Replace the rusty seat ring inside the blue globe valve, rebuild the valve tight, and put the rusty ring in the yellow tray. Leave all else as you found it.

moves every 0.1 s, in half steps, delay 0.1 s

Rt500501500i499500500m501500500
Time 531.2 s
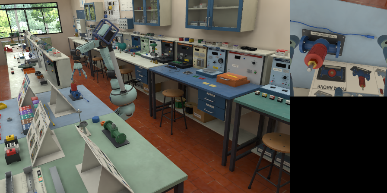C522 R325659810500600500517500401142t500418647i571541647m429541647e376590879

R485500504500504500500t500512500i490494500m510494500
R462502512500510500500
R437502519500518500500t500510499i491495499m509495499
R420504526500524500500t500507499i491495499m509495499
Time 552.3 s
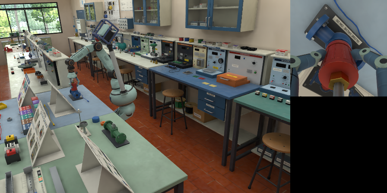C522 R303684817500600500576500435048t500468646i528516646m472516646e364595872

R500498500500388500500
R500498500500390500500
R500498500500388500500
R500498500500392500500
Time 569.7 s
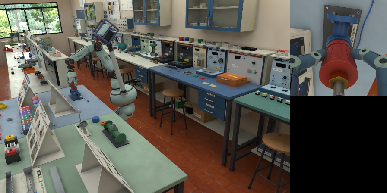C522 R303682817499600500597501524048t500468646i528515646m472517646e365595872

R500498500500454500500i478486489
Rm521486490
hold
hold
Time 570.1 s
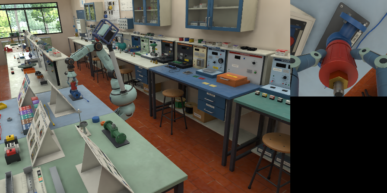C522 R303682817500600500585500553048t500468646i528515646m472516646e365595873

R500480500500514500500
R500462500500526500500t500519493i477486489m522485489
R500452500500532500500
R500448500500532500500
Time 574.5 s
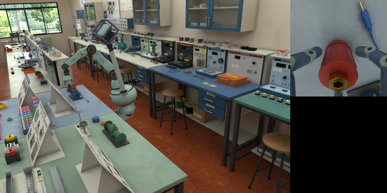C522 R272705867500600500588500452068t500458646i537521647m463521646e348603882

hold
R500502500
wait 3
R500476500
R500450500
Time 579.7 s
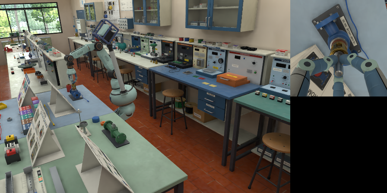C522 R303674817500600500588500453006t500490646i509505646m490506646e366594874

hold
R500482500
R500464500
R500454500
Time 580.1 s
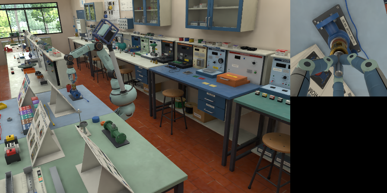C522 R303672817500600500588500453006t500490646i509505646m489506646e366594874

R500452500t500518489i476487482m523488483
R500454500t500520487i473485479m526486480
R496454501t500522486i471484476m528485478
R477456515t500523485i470483474m529484476
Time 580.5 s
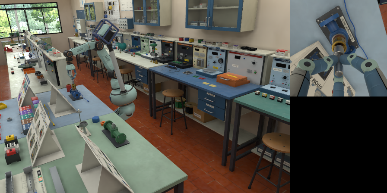C522 R303661817500600500588500453005t500490645i509505646m490506646e368593875

R455462531
R432478548
R418492558
R413502561
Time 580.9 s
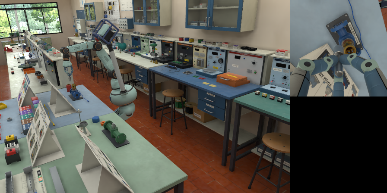C522 R292655825500600500588500453005t500491645i509505646m490506645e364595874

R415512560
R429540550
R445570540
R464590526
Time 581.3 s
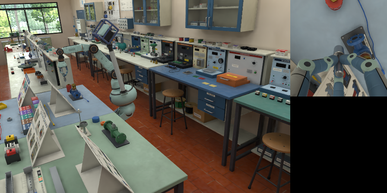C522 R275661837501600500588499453005t500491645i509505646m490506645e354600874

R478600516
R488602509
R494602508
R497582505
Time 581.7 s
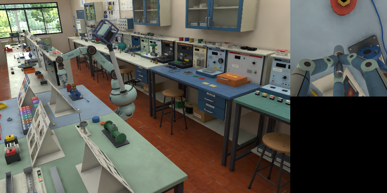C522 R270683840501600500588500453005t500491645i509505646m490506645e348604874

R501562502
R500532500
hold
hold
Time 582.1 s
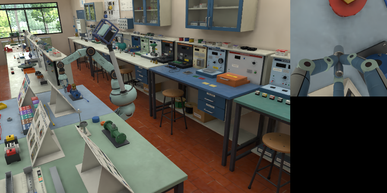C522 R270694840500600500588500453005t500491645i509505646m490506645e346606873

R502498499
R502500499
R500510500
R500520500
R500522500
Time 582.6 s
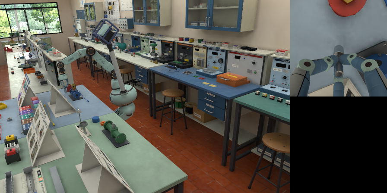C522 R270695840500600500588500453005t500491645i509505646m490506645e346606873

R500514500
hold
hold
R500502500t500517490i475487482m523488483
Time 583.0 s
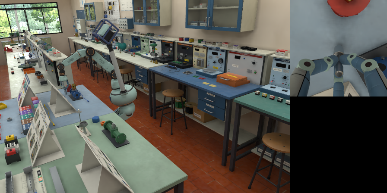C522 R270698840500600500588500453005t500491645i509505646m490506645e345607873

Rt500506497i491495495m509496495
Rt500499500i501500500m499500500
Rt500497500i503501500m498501500
Rt500495500i504502500m496502500
Rt500490500i509505500m492505500
hold
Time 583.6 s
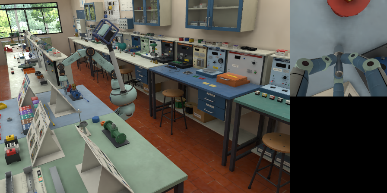C522 R270698840500600500588500453012t500487646i512507646m487507646e345607873

Rt500494501i505503500m496502501
Rt500498501
hold
hold
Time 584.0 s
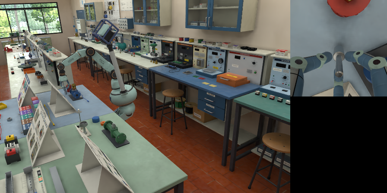C522 R270698840500600500588500453028t500478646i519511646m481511647e345607873

hold
R500484500
R500468500
R500452500
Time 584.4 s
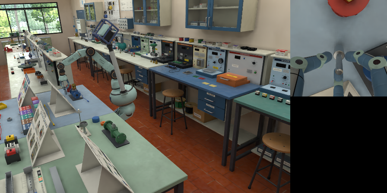C522 R270696840500600500588500453028t500478647i519511646m481511647e345607873

R501442498t500494500i505503500m495503500
R510426491t500487500i511507500m489507500
R524418483
R545428469
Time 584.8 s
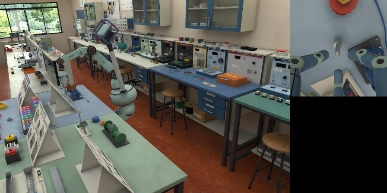C522 R271682839500600500588500453044t500469647i526515646m474515647e349604874

R566448453
R576470444
R582486442
R582494442
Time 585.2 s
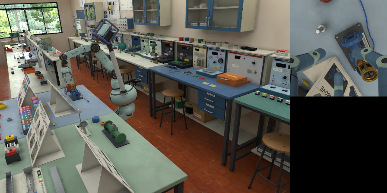C522 R286672829499600500588501453054t500465647i530518646m470517647e358598874

R578498445
R566500453
R547500467
R524500483
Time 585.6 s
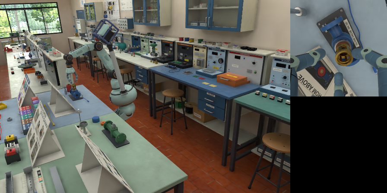C522 R302672818499600500588501453054t500465647i530518646m470518647e366594874

hold
hold
hold
R499522498
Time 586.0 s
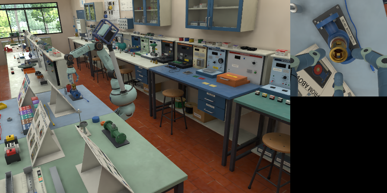C522 R304672817500600500588500453054t500465647i530518646m470518647e367594874

R498542499
R498542499
R500532500
R500516500
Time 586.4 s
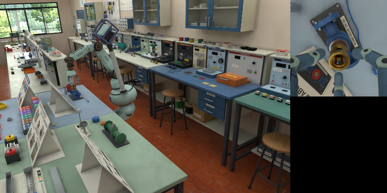C522 R303679817500600500588500453054t500465647i530518646m470518647e365595873

hold
R500500500
Rt500512500i490494500m511494500
hold
Rt500513500i490494500m511493500
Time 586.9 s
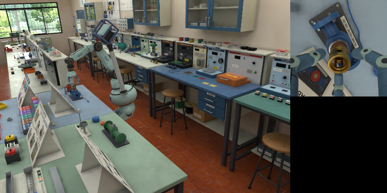C522 R303681817500600500588500453049t500468647i528516647m472516647e365595873

Rt500501500i500500499m502498500
Rt500510495i487492494m513492493
Rt500520490i475486486m524486485
hold
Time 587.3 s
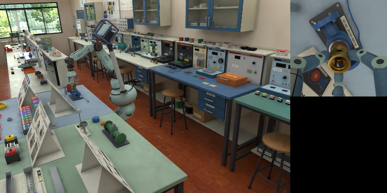C522 R303681816500600500588500453036t500475647i524514647m479513647e365595873

hold
R500490500i476486487m523488487
R501478498
R513468478
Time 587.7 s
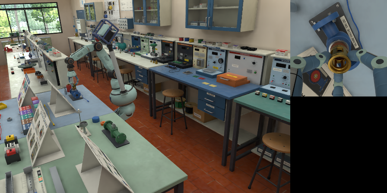C522 R303680816500600500588500453033t500476646i523513646m479511646e365595873

R524464452
R536476428501500498500t500521490i472485485m526487485
R543492416t500523488i469483482m529485482
R546506411t500526486i467482479m532484479
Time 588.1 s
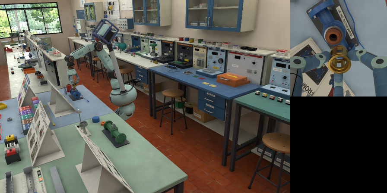C522 R308674807500600500588500452033t500476646i523513646m479512646e366595869

R545516413
R536544428498500501500t500525487
R528572445
R519590464
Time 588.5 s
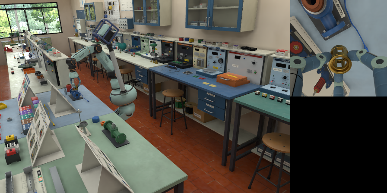C522 R317678789500600501588500452033t500478645i523513646m479512646e364600859

R511596480
R506592492
R501578498
R500556500
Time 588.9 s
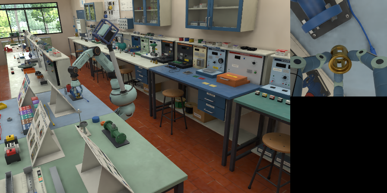C522 R320699783501600501588500452033t500478646i523513646m479512646e361604852

R501532502
R501512502
hold
Rt500524488m533485479
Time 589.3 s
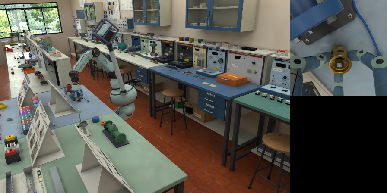C522 R320707783501600500588500452032t500478646i523513646m479512646e360606850

hold
R500502500t500518492i474485486m526488486
Rt500506498i490495497m509496497
Rt500499500i501501500m499500500
Rt500497500i502502500m497501500
